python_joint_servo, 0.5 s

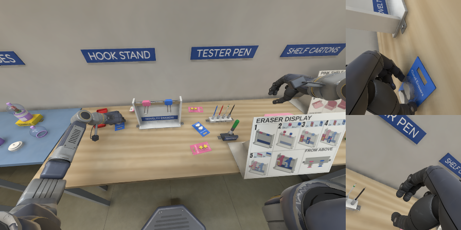R joints 97 89 -59 110 74 -69 28, 453 -442 320, 32 -8 -94, 91 -23 33, 27, tips 16 26 124, 23 67 126, 7 67 125, -10 40 66, -21 39 59. L joints 49 52 -57 60 78 -59 -101, 647 307 14, 55 13 -82, -22 97 0, 25, tips 15 -18 124, 15 -73 125, 6 -44 73, -10 -40 65, -21 -39 58. Torso joints 552. Base. Camera 114 -7 596, 70 -6 -71, -8 -100 0
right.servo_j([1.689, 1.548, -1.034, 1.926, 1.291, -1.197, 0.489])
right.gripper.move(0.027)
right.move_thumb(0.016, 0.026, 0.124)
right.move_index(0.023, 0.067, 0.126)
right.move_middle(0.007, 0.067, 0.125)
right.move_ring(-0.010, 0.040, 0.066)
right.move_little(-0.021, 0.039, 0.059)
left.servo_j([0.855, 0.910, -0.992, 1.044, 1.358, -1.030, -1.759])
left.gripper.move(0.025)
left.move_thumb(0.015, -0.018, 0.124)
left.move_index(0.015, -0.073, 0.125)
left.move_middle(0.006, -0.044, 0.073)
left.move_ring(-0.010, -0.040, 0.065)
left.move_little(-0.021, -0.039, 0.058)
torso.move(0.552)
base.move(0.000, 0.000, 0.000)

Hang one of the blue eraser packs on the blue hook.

right.servo_j([1.690, 1.548, -1.034, 1.927, 1.292, -1.198, 0.490])
right.gripper.move(0.026)
right.move_thumb(0.016, 0.025, 0.124)
right.move_middle(0.007, 0.068, 0.125)
right.move_ring(-0.010, 0.040, 0.065)
right.move_little(-0.022, 0.039, 0.059)
left.servo_j([0.929, 0.899, -0.959, 1.148, 1.363, -1.082, -1.638])
left.gripper.move(0.010)
left.move_thumb(0.016, -0.031, 0.122)
left.move_index(0.017, -0.061, 0.123)
left.move_middle(0.006, -0.044, 0.067)
left.move_ring(-0.010, -0.040, 0.059)
left.move_little(-0.020, -0.039, 0.054)
